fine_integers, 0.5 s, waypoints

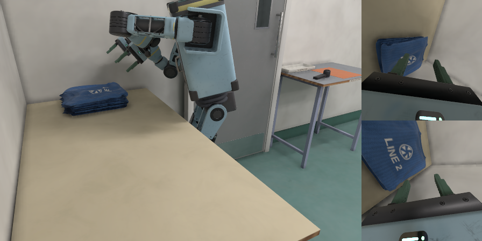R 475 -254 264, 75 30 -59, 54 22 81, 63. L 384 -47 256, 75 21 -63, 59 22 78, 63. Base. Camera 184 1405 572, -7 -91 -41, -100 7 0
47459,-25430,26429,13539,19999,10198,6276,38431,-4662,25623,14169,19743,9103,6291,0,0,0

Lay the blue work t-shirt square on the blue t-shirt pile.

49997,-23128,31176,13510,20010,10225,6581,41141,-1763,30530,14108,20271,9352,6597,-12,-4,-4
